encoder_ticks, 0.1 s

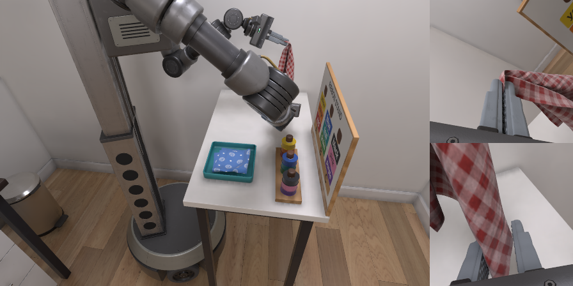R joints 49 25 -107 72 17 3 -118, 567 -34 875, 48 78 -40, 85 -53 0, 24. L joints 8 -6 -32 122 23 -62 93, 551 26 1121, 86 -34 -39, -46 -18 -87, 2. Torso joints 907. Base. Camera 122 -893 1451, 11 77 -63, 98 -19 -6
2610,2334,828,2872,2245,2080,701,24,2136,1978,1681,3432,2312,1338,3101,2,907,0,0,2048

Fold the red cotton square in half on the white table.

2611,2334,828,2873,2244,2079,701,28,2135,1979,1681,3431,2312,1338,3101,2,907,0,0,2048
